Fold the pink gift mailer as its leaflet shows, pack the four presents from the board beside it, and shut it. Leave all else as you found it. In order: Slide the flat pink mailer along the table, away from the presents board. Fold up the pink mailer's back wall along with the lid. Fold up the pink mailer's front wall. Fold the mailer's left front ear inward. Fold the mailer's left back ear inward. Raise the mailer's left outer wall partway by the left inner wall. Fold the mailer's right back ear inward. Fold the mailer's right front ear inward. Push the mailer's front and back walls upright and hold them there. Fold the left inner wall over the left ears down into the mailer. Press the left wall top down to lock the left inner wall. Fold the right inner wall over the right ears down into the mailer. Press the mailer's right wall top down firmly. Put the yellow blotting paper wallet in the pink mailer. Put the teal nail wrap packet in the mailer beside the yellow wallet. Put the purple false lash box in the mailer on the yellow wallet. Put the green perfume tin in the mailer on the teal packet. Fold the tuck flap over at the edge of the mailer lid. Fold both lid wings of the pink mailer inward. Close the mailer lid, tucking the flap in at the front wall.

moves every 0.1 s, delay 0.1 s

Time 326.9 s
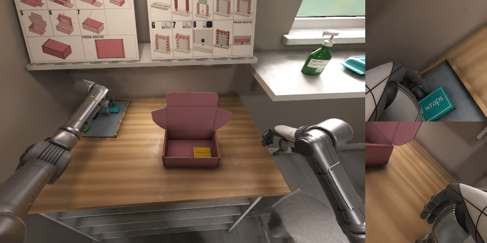C545 R593638347500600500469500595036t514525634i525577635m507577635r489577632e618628248 L398648422500600500509500400062t512488634i525410635m506410636r489409631e401603309 E502545

hold
Lt500498500i500502500m500502500r500502500
Lt501495500i500505500m500505500r500505500
Li500505500
Lt501496500i500505500m500505500r500505500
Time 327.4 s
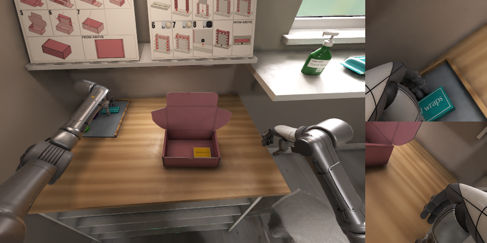C545 R593638347500600500469500595036t514525634i525577635m507577635r489577632e618628248 L398648422500600500509500400056t513485634i525413635m506413636r489412631e401603309 E502545

Lt501496500i500505500m500505500r500505500
Li500505500m500505500r500505500
Lt501496500i500505500m500505500r500505500
Li500505500m500505500r500505500
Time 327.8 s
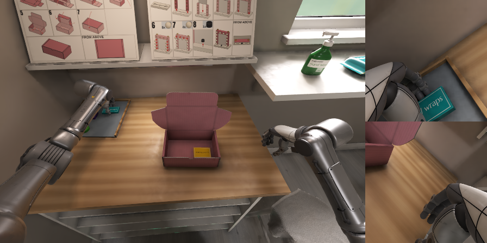C545 R592638347500600500469500595036t514525634i525577635m507577635r489577632e618628248 L398648422500600500509500400047t513482634i525419635m506418636r489418631e401603309 E502545

Lt500501500i500501500m500502500r500505500
Lt500496500i500502500r500505500
Lt501490499i500503499m500501499r500501500
Lt501486498i499506499m500502499r500501500
L500497499t501487498
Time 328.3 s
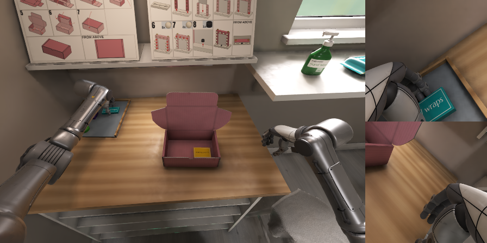C545 R592638347500600500469500595036t514525634i525577635m507577635r489577632e618628248 L398648422500600500509500400045t513482634i525421636m506420636r489422632e401603309 E502545

L500489499t501487498i499507499m500504499
L500481499t501488498
L500483498t501488498
L500490499t501488498
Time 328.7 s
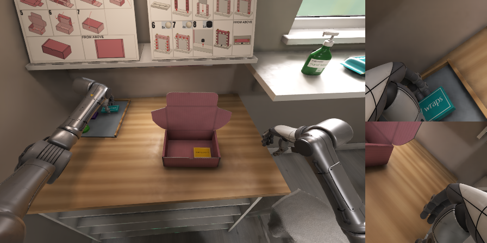C545 R593638347500600500469500595036t514525634i525577635m507577635r489577632e618628248 L398644422500600500509500400043t514480634i525421635m506420635r489421632e400602309 E502545

L500496499t500488498
Lt500488498
Lt500488498
Lt500488498
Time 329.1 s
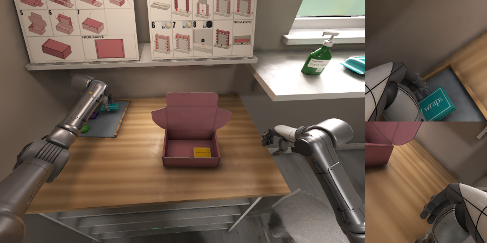C545 R593638347500600500469500595036t514525634i525577635m507577635r489577632e618628248 L398642422500600500509500400043t514480634i525421635m506420635r489421632e400602309 E502545

L502496496t500488498r500503499
L514485479501501500500t500488498e488510485
L528472461502501500500t500488499i500507499
L536467449502501500500t500488499r500502500
L538469447502502500500t500488498
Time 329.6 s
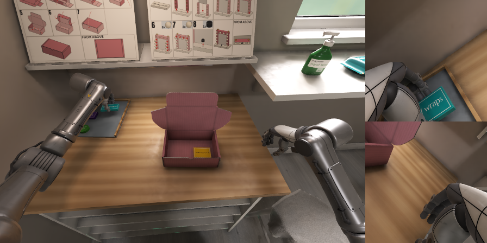C545 R593638347500600500469500595036t514525634i525577635m507577635r489577632e618628248 L404636414500600502508502400043t514480634i525421635m506421635r489421631e395606302 E502545

L540478447501502500500t500488498
L543486447501502499500t500488498
L545492446501502499500t500488498
L545496445501503500500t500488498
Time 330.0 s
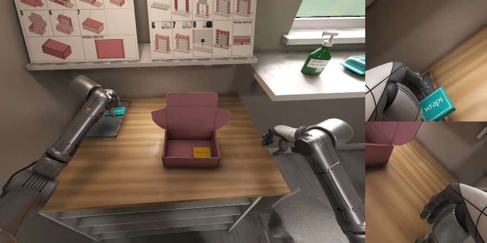C545 R593638347500600500469500595036t514525634i525577635m507577635r489577632e618628248 L421626393499600506506506400043t513480634i525421635m506421635r489421632e392616291 E502545

L546498445501503500500t500488498
L546498446501502500500t500488498
L546499446501502499500t500488498
L547499447501502499500t500488498
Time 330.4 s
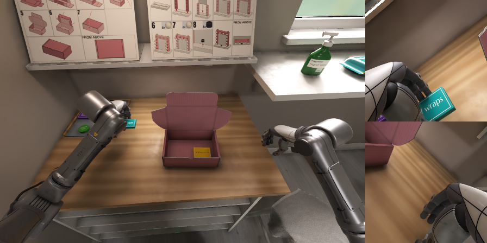C545 R592638347500600500469500595036t514525634i525577635m507577635r489577632e618628249 L439625370499600510503510401043t513480634i525421635m506421635r489421632e396626282 E502545

L552499453501502500500t500488498e525515495
L558499462501502500500t500488498e532512506
L563499477500502500500t500488498
L567500491t500488498
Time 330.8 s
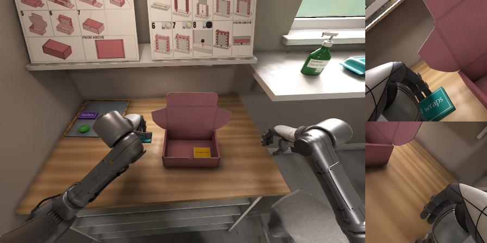C545 R592638348500600500469500595036t514525634i525577635m507577635r489577632e618628249 L461625352500599513501513401043t513480634i525421635m506421635r489421632e406633279 E502545

L569501501t500488498
L566505505498501500500t500488498
L547519505496501499500t500488498m500503500e533499509
L527536504494501499500t500488498e513504496
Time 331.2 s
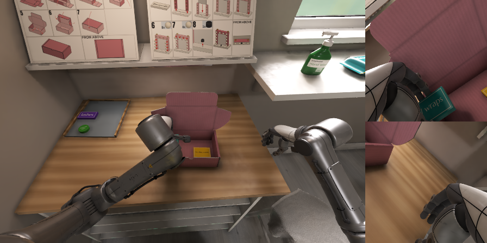C545 R592638348500600500469500595036t514525634i525577635m507577635r489577632e617628249 L489626351499599511500511401043t513480634i525421635m506421635r489421632e428634288 E502545

L509547503492501499500t500488498e500508487
L501547503493500499500t500488498e496508485
L498536502496500499500t500488498r500503499
L498523500t500488498
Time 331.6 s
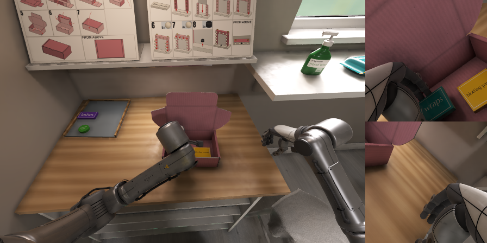C545 R592638348500600500469500595036t514525634i525577635m507577635r489577632e617628249 L496643352500600501499501400043t513480634i525421635m506421636r489421632e431636285 E502545

L498510499t500488498
L498503499500500500500t500488498r500502499
Lt500488498
Lt500488498r500501500
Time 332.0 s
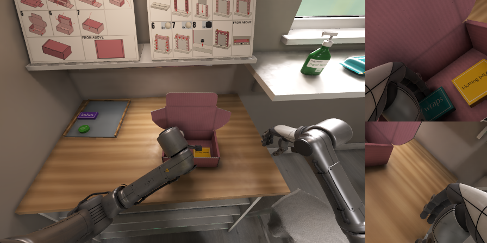C545 R592638348500600500469500595036t514525634i525577635m507577635r489577632e617628249 L496649352500600500499500400043t513481634i525421635m506421636r489421631e430637282 E502545

Lt500491498i500505499m500502499
Lt500497500i500502500m500501500r500501500
L499500499t500501500i500499500m500499500r500500499
Lr500499500
Li500498500m500498500
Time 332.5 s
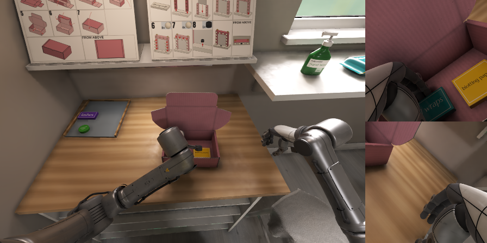C545 R592638348500600500469500595036t514525634i525577635m507577635r489577632e617628249 L496649352500600500499500400046t513483634i525421635m506420635r489420631e430637282 E502545

Lt500501500r500498500
Lt500502500i500496500m500496500r500497500
Lt499506500i500491500m500491500r500493500
Lt499508500i500486500m500486500r500490500
Lt499505500i499486500m500487500
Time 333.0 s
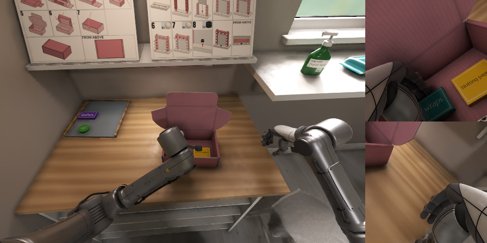C545 R592638348500600500469500595036t514525634i525577635m507577635r489577632e617628249 L496649352500600500499500400055t513486634i525415635m506414635r489415631e430637282 E502545

Li499490500m500490500r500495500
Li500497500
Li500503500m501497500
Li500505500m501499500
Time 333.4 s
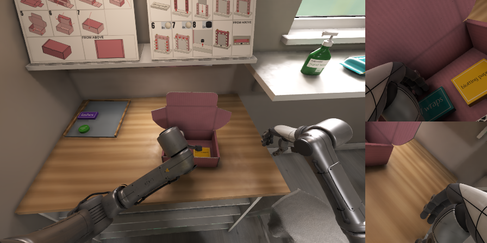C545 R592638348500600500469500595036t514525634i525577635m507577635r489577632e617628249 L496649352500600500499500400070t512490634i525404635m506404635r489408631e430637282 E502545

L499499499i500504500m501501500
Li500503500m500502500
L499494499501500500500m500504500
L499470498504500500500m499504500
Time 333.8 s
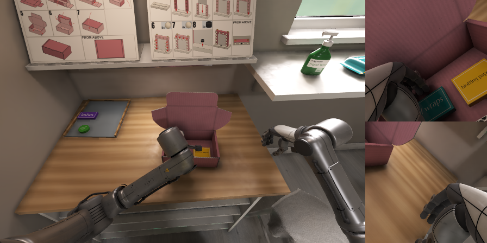C545 R592638348500600500469500595036t514525634i525577635m507577635r489577632e617628249 L496649352500600500499500400067t512490634i525408635m507405635r489408631e430637282 E502545

L497446496508500500500e504490518
L485442494508500500500e496489517
L468452493507500500500e484492510
L449472492e467498495
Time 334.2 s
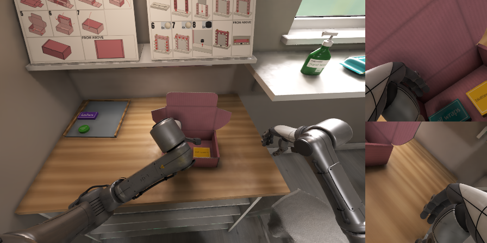C545 R592638348500600500469500595036t514525634i525577635m507577635r489577632e617628249 L492629351500599510499510401065t512490634i525409635m506408635r489408631e430634287 E502545

L436490492501499500500e453500482
L430499496e446499475
L430500502
L432501512499500500500
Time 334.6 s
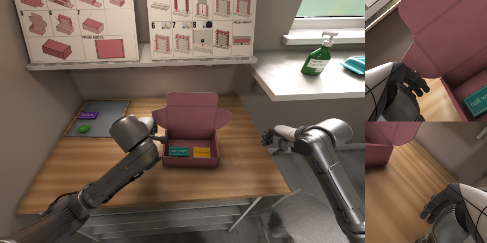C545 R592638348500600500469500595036t514525634i525577635m507577635r489577632e618628249 L466625349500599512500512401065t512490634i525409635m506408635r489408631e413634281 E502545

L434502521498500501500
L437502529498500501500
L439502533498500500500
L440502535498500500500
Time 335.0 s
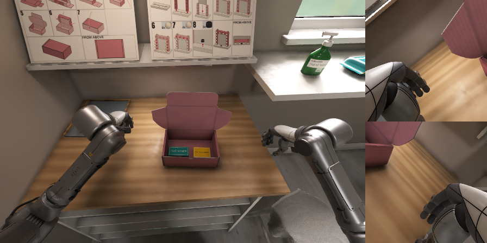C545 R592638348500600500469500595036t514525634i525577635m507577635r489577632e618628249 L439626359500600509499509400065t512490634i525409635m506408635r489408631e395629274 E502545

L440502535
L440502535499499501500
L440503535498499501500
L440503536498500500500
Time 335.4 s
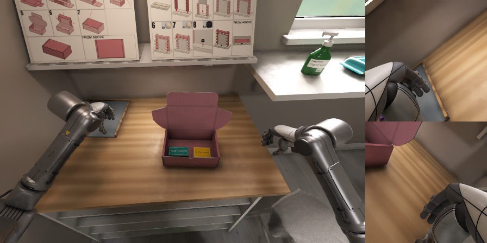C545 R593638348500600500469500595036t514525634i525577635m507577635r489577632e618628249 L414627374500600505499505400065t512490634i525409635m506408635r489408631e384621274 E502545

L441502536499500500500
L441502535499500501500
L441503535499500501500
L441503536499500501500
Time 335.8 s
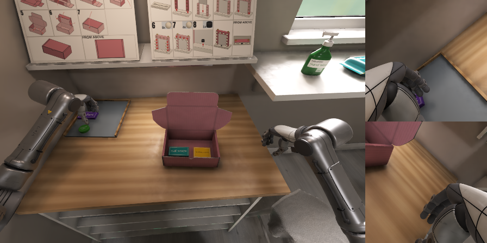C545 R593638347500600500469500595036t514525634i525577635m507577635r489577632e618628248 L389628389501600502498502400065t512490634i525409635m506408635r489408631e377611280 E502545

L445502533499499501500
L465501520
L488500507
hold
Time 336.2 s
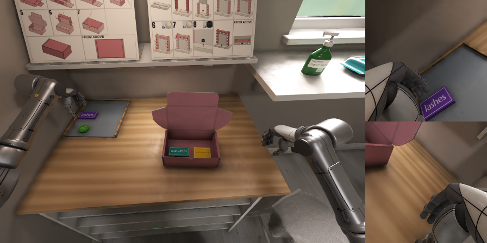C545 R593638347500600500469500595036t514525634i525577635m507577635r489577632e618628248 L371630400501600500499500400065t512490634i525409635m506408635r489408631e376600290 E502545

L502499499
hold
hold
L502500500
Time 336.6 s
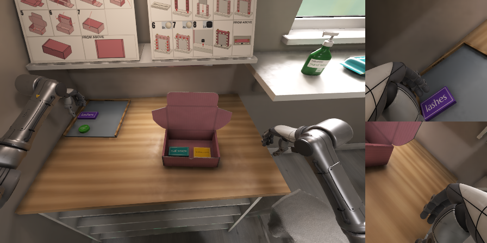C545 R593638347500600500469500595036t514525634i525577635m507577635r489577632e618628248 L371630400500600500499500400065t512490634i525409635m506408635r489408631e376601290 E502545

L502500500
hold
hold
hold
L500513514
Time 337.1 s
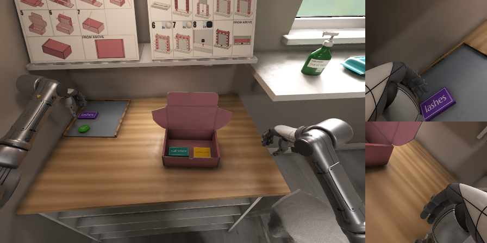C545 R593638347500600500469500595036t514525634i525577635m507577635r489577632e618628248 L371630400500600500499500400065t512490634i525409635m506408635r489408631e377601290 E502545

L499527528
L499534527
L500533517
L499526507
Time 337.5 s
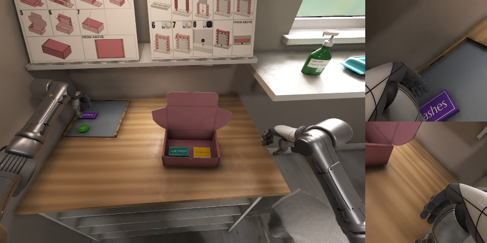C545 R593638347500600500469500595036t514525634i525577635m507577635r489577632e618628248 L370641409500600499499499400065t512490634i525409635m506408635r489408631e383600298 E502545

L499517501
L500508499
L501503499
hold
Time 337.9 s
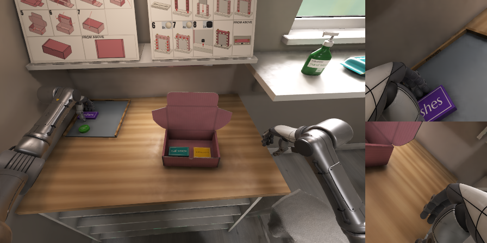C545 R593638347500600500469500595036t514525634i525577635m507577635r489577632e618628248 L370648411500600500499500400065t512490634i525409635m506408635r489408631e386601300 E502545

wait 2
Lt500499500i501502500m500501500r500502500
Lt501495500i500505500m500505500r500505500
hold
Li500505500m500505500r500505500
Lt501496500i500505500m500504500r500505500
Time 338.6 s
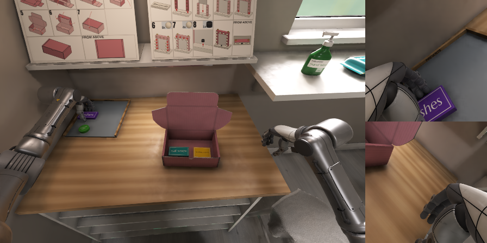C545 R593638347500600500469500595036t514525634i525577635m507577635r489577632e618628248 L370648411500600500499500400059t512487634i525412635m506412635r489412631e386601300 E502545

Lt501496500i500505500m500504500r500505500
Lt501496500i500505500m500504500r500505500
Lt501496500i500505500m500504500r500505500
Lt501496500i500505500m500504500r500505500
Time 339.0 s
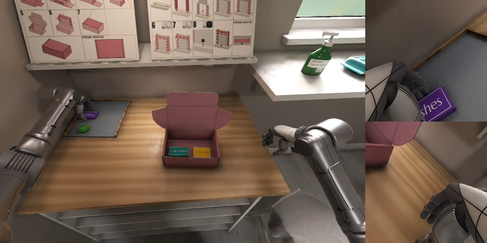C545 R593638347500600500469500595036t514525634i525577635m507577635r489577632e618628248 L370648411500600500499500400051t513484634i525416636m506417635r489418631e386601300 E502545

Lt500501500i500505500m500504500r499500500
Li500506500m500501500r500499500
Li500506500m500499500
Lt500499500i500506500
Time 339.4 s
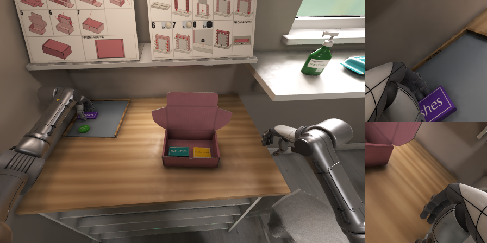C545 R593638347500600500469500595036t514525634i525577635m507577635r489577632e618628248 L370648411500600501499501400049t513485634i525419636m506420635r488420631e386601300 E502545

Lt500497500i500502499m501500500
Lt501492500i499504499m500502500r500501500
Lt501488499i499507499m500503500
L500498499t501487498i499508498m500503499
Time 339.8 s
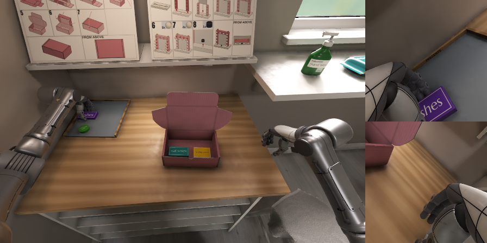C545 R593638347500600500469500595036t514525634i525577635m507577635r489577632e618628248 L370648411500600500499500400047t513484634i525421636m506420635r489420631e386601300 E502545

L500490499t501488498i499509498m500503499r500502500
L500481499t501488498i499510498m500505499
L500475499t500488499
L501475499t500487499
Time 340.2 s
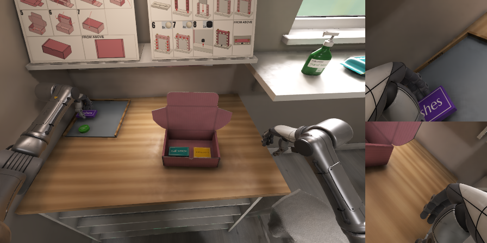C545 R593638347500600500469500595036t514525634i525577635m507577635r489577632e618628248 L370643411500600500499500400045t513483634i525422635m506421635r489421631e385600300 E502545

L500484499t500487499r500502500
L500493499t501486498i500508499m500503499
Lt500487498
Lt500487498
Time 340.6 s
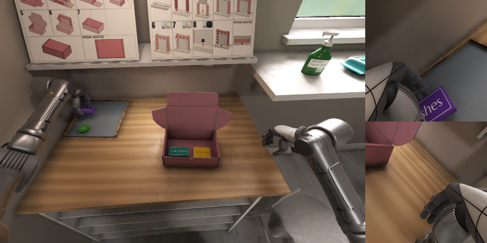C545 R593638347500600500469500595036t514525634i525577635m507577635r489577632e618628248 L370638411500600500499500400045t513483634i525422636m506421635r489421632e384598300 E502545

Lt500487498
Lt500487498
L501498499t500487498
L500497498t500487498
Lt500487498
Lt500487498
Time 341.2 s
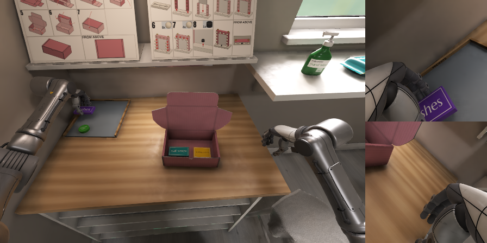C545 R593638347500600500469500595036t514525634i525577635m507577635r489577632e618628248 L370638411500600500499500400045t513483634i525422636m507421635r489421632e384598300 E502545

L501499499t500487498
Lt500487498
L512493491t500487498
L533483475501501500500t500487498
L548477462502502500500t500487498
L554476457502502500500t500487498
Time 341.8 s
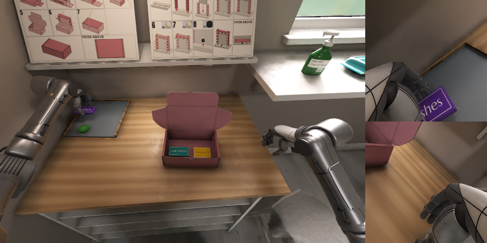C545 R593638347500600500469500595036t514525634i525577635m507577635r489577632e618628248 L376635406500600501499501400045t513483634i525422636m507421635r489421632e382602295 E502545

L556480457502501499500t500487498
L557486458501501499500t500487498
L558491459501501499500t500487498
L559495458501501500500t500487498r500502499
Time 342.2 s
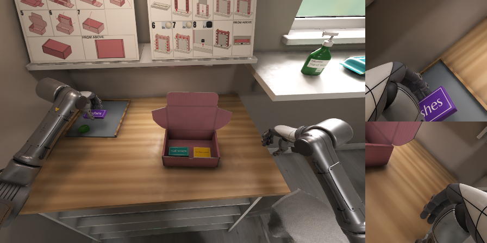C545 R593638347500600500469500595036t514525634i525577635m507577635r489577632e618628249 L399627390500600505497505400045t513483634i525422636m507421635r489421632e380612283 E502545

L560497458501501499500t500487498
L559498458501501499500t500487498
L559498459501501499500t500487498r500501500
L559499459501501500500t500487498
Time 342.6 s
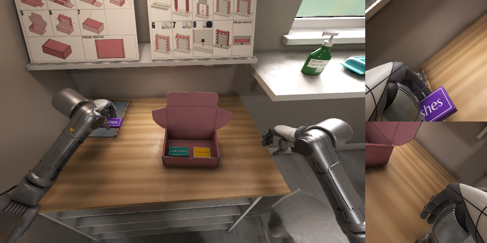C545 R593638347500600500469500595036t514525634i525577635m507577635r489577632e618628249 L424625373500600508496508400045t513483634i525422636m507422635r489422631e386621277 E502545

L560499459501501500500t500487499
L561499460501501500500t500487499
L563499465501500499500t500487498
L566499474501500499500t500486498e543512517
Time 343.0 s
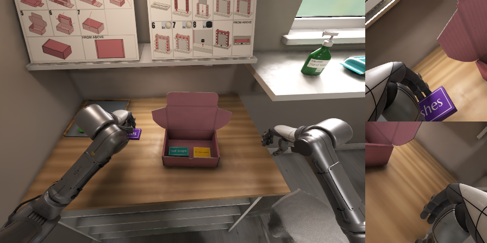C545 R592638348500600500469500595036t514525634i525577635m507577635r489577632e618628249 L448625356500599511495511401045t513483634i525422636m507422635r489421631e397630275 E502545

L569499484t500486498e549507524
L571499493t500487498e555503528
L571499499t500487498e558500528
L571499502500499499500t500487498e556495526
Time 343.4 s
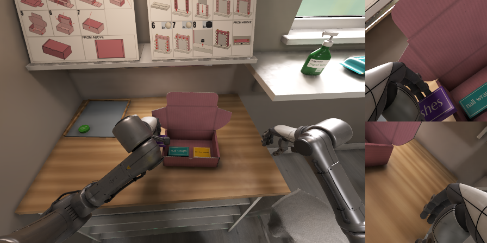C545 R592638348500600500469500595036t514525634i525577635m507577635r489577632e618628249 L477625349500599512496512401045t513483634i525422636m507421635r489421631e417634284 E502545

L571499502500499499500t500487498e548486530
L570499502t500487498e547483528
L562506503499500499500t500487498e545488517
L551519503496500499500t500487498e538495505
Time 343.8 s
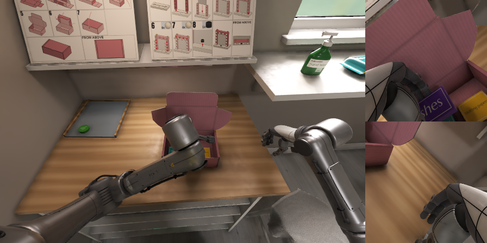C545 R592638348500600500469500595036t514525634i525577635m507577635r489577632e617628249 L507625350500599512497512401045t513483634i525422636m507421635r489421631e439629296 E502545

L533533503493500499500t500487498
L514544504492500499500t499487498i499508498
L501542503493500499500t499487498
L497530501496500499500t499487498
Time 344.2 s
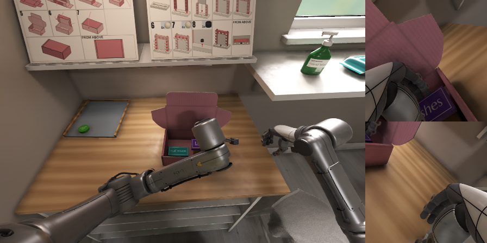C545 R592638347500600500469500595036t514525634i525577635m507577635r489577632e617628249 L522637352499600503498503400045t513483634i525422636m507421635r489421631e450629295 E502545

L497516500t499487499
Lt499487499m500503500
Lt499487499
Lt499486498
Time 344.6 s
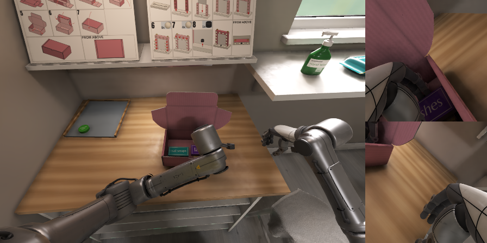C545 R592638347500600500469500595036t514525634i525577635m507577635r489577632e617628249 L522646352500600500498500400045t513483634i525422635m507422635r489421631e448631292 E502545

L499500499t499486498
Lt499486498
Lt499490498i499506499m500502499
Lt500497500i500502500m500501500r500501500
Lt500501500i500499500m500499500r500499500
L499499499
Lt500501500i500499500m500499500r500498500
Li500499500m500499500
Lt500503500i500497500m500497500r500497500
Lt499505500i500491500m500492500r500492500
Lt499507500i500489500m500489500r500489500
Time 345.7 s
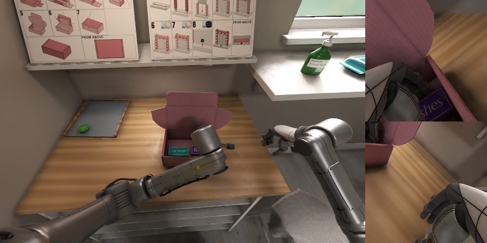C545 R592638347500600500469500595036t514525634i525577635m507577635r489577632e617628249 L522646352500600500498500400050t513486634i525420636m507419635r489419631e448631292 E502545

Lt499504500m500492500
Lt500500499
Lt500498500
hold
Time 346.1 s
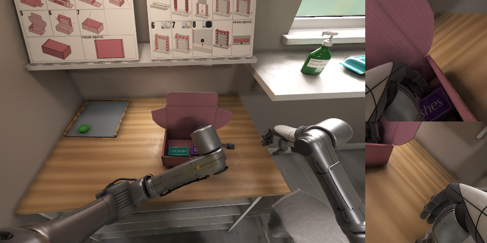C545 R592638347500600500469500595036t514525634i525577635m507577635r489577632e617628249 L522646352500600500498500400065t512490634i525409636m507409636r489408631e448631292 E502545

hold
L499498500
hold
L499494499501500500500
L499472497505500500500e502493509
L496449496508500500500e503488516
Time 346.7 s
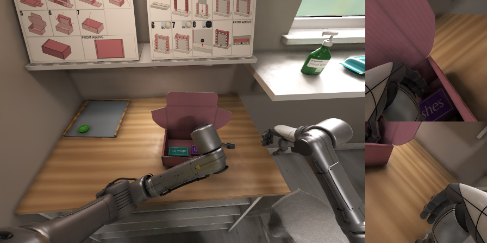C545 R592638347500600500469500595036t514525634i525577635m507577635r489577632e617628249 L522644352500600501498501400064t512490634i525409636m507409636r489408631e448631292 E502545

L481448495508500500500e492491514
L463461495506501500500e477497506
L446479496504501500500e461503497
L437493496e450506489
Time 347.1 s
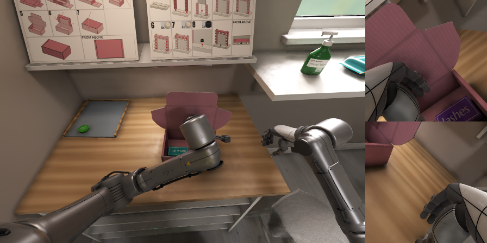C545 R592638347500600500469500595036t514525634i525577635m507577635r489577632e617628249 L512625351501599512497512401065t512490634i525409636m507409636r489408631e444628297 E502545

L433499496e446507484
L432500495e445504481
L432500495499501501500
L433500496
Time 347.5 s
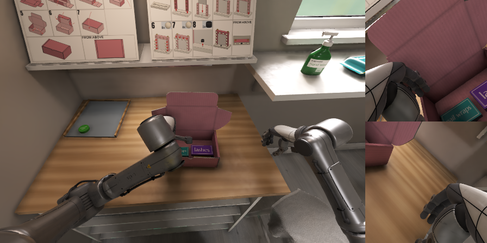C545 R592638347500600500469500595036t514525634i525577635m507577635r489577632e617628249 L485625349501599513496513401065t512490634i525409636m507409636r489408631e423631290 E502545

L434500500
L434500504499498500500e449492473
L434501509499496500500e453488476
L435502514498495500500
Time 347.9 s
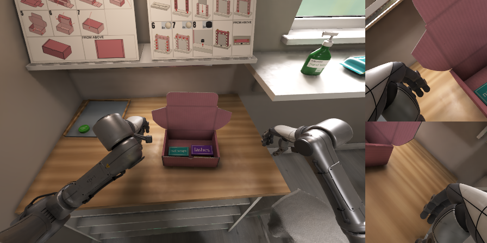C545 R592638348500600500469500595036t514525634i525577635m507577635r489577632e618628249 L457625350501599511497511401065t512490634i525409636m507409636r489408631e400630279 E502545

L437503517498494500500
L437503519498493500500
L437503520498493500500
L437503521498493501500
